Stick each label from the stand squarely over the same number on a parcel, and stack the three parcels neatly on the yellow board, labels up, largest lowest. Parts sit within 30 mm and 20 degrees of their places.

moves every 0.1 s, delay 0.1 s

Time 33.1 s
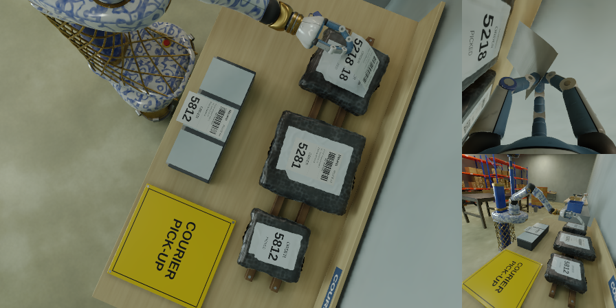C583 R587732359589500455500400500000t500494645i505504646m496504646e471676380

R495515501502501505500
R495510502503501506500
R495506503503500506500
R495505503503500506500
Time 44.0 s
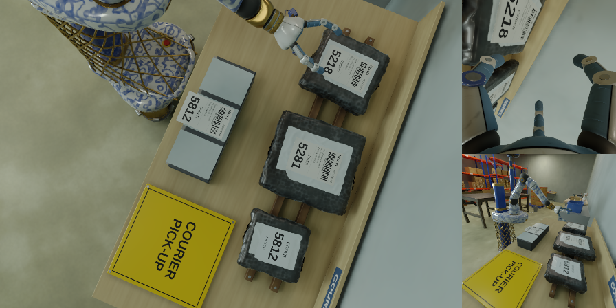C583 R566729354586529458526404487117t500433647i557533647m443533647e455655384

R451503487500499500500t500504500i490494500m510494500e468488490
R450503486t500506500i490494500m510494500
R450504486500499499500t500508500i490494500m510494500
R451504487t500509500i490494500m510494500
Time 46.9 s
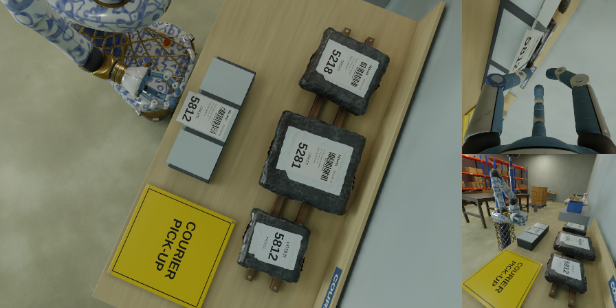C583 R463748327590521462519402492028t500478647i519511646m481511646e391654369

R502527499499500497500
R508516497
R512506495499500499500
R514501495e503506495
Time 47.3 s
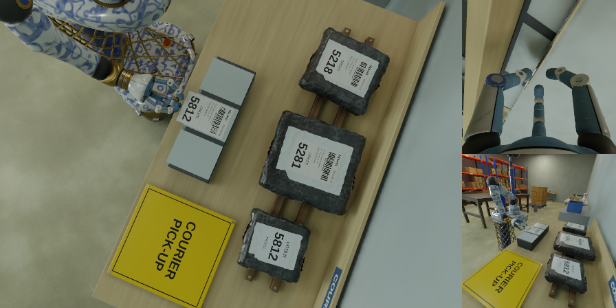C583 R465758326591517462515401493028t500478647i519511646m481511646e388668358

R512500495
R507500497
hold
hold
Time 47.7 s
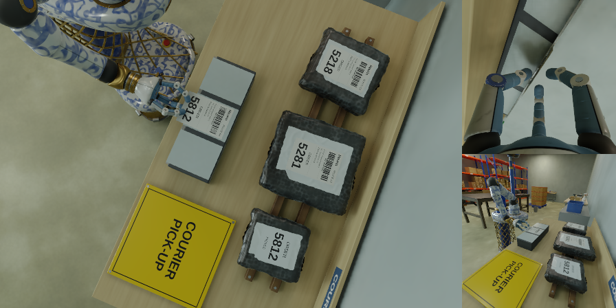C583 R469758325591516462515401494028t500478647i519511646m481511646e389670356

Rt500503500i498499500m502499500
Rt500505500i496498500m504498500
Rt500505500
Rt500505500i496498500m504498500
Rt500505500i496497500m504498500
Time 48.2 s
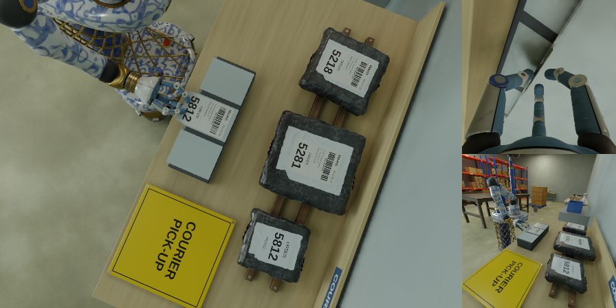C583 R469758325591516461515401494021t500482647i516510646m484510646e389670356

Rt500505500i496497500m504498500
Rt500505500i496497500m504497500
Rt500505500i496498500m504497500
Rt500505500i496498500m504497500
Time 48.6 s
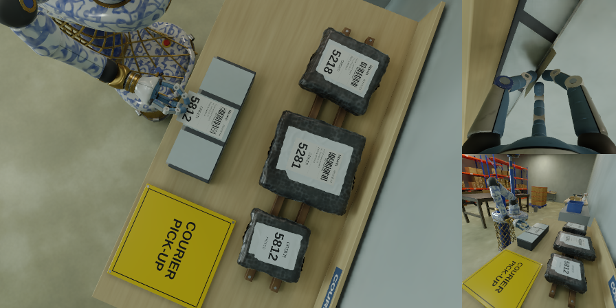C583 R469758325591516461515401494011t500488647i512507647m488507646e389670356

Rt500505500i496498500m504498500
Ri495497500m505497500
Rt500500499
Rt500502499
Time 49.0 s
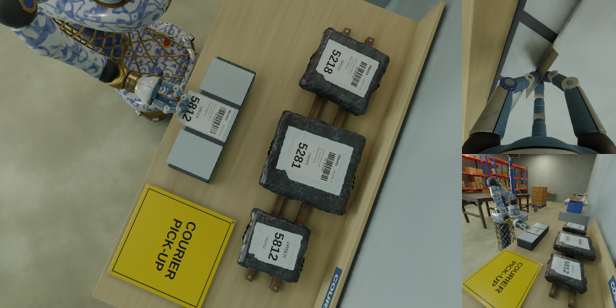C583 R469758325591516461515401494003t500492648i508506647m491506647e389670356

Rt500514492i485490489m515491489
Rt500526484i473484476m527484476
Rt500533476i465479463m535479464
R500500500i467479465m533480466
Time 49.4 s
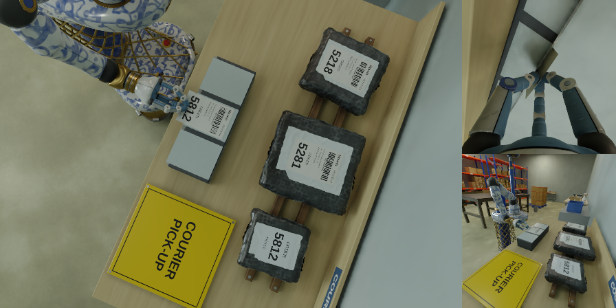C583 R469758325591516461515401494000t500493647i505505647m494505646e389670356

Rt500530477
hold
R499501500
hold
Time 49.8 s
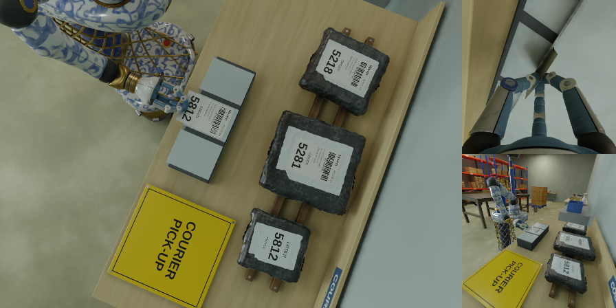C583 R469758325591516462515401494000t500494646i505504646m495504646e390670356

Rt500529478
R499500500
hold
R499501500
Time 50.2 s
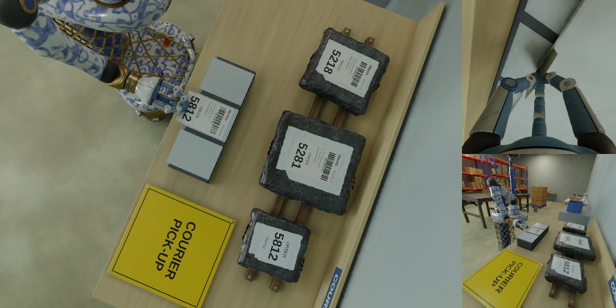C583 R469758325591516462515401494000t500494646i505504646m495504646e390670356

hold
hold
hold
R502487499499500497500
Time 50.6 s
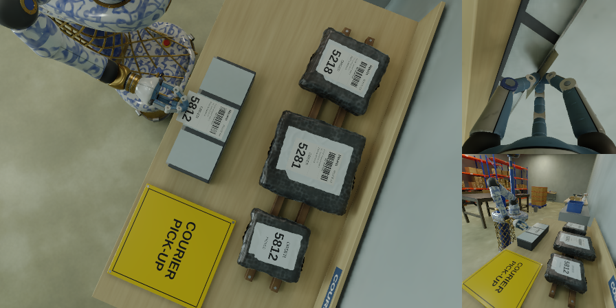C583 R469759325591516462515401494000t500494646i505504646m495504646e389670356

R506475497498500495500
R509470496497500494500i467480466
R509468496497500493500
R511465495497500493500t500531477
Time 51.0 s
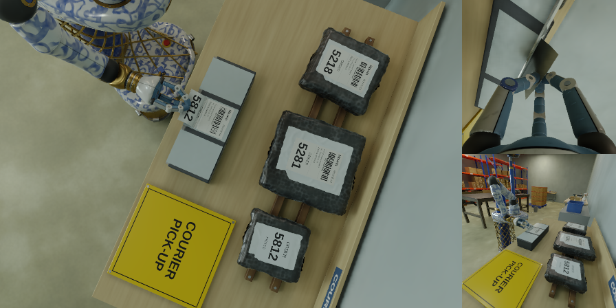C583 R472751323592510461510401496000t500493646i505504646m495504646e390667358

R517465493497500494500t500530478
R525465489498500496500
R529467487499500497500
R536474485
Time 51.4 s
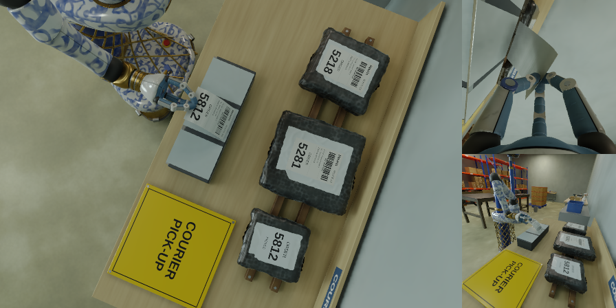C583 R479735320592501461501400500000t500495646i505504646m495505646e394659363

R544483481500499499500
R548492479e520509488
R548498479500499500500
R549501479500498500500
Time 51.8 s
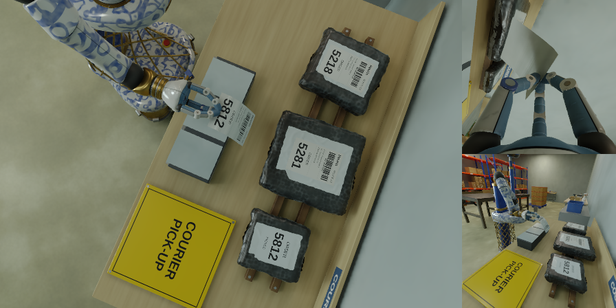C583 R497727312593500463500400500000t500495646i505505646m495505646e403659362

R550502479
R550501478500499501500
R549501479500498501500
R549502479
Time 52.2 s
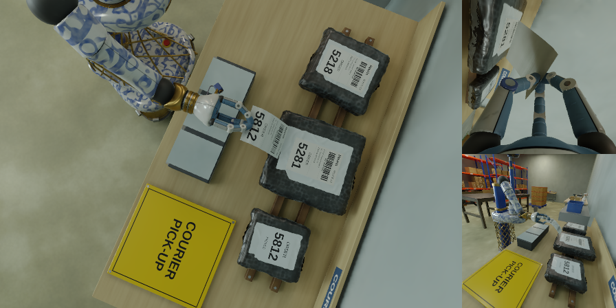C583 R519727303594500465500400500000t500495646i505504646m495505646e414667355

R547502479500499500500
R539502483
R529502487500499501500
R516501493
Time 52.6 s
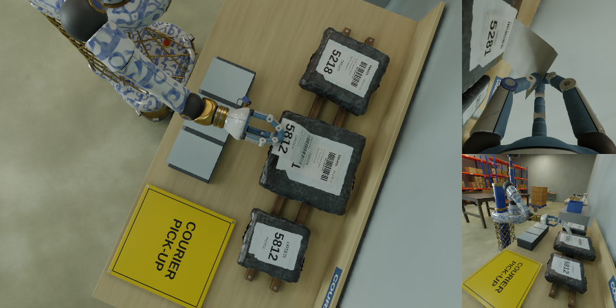C583 R539727295595499468499400500000t500495646i505505646m495505646e427676351

hold
R499500500500501500500
hold
hold
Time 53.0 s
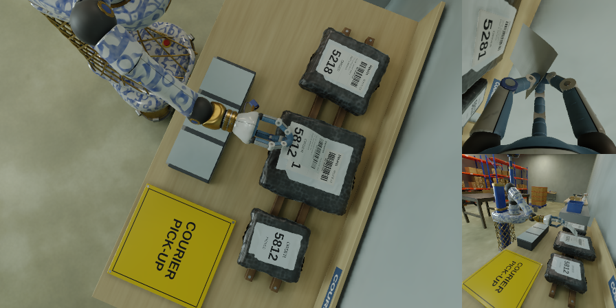C583 R543727293595500468500400500000t500495646i505505646m495505646e429678350

hold
B501495500
B503486500
R500501498 B504475500
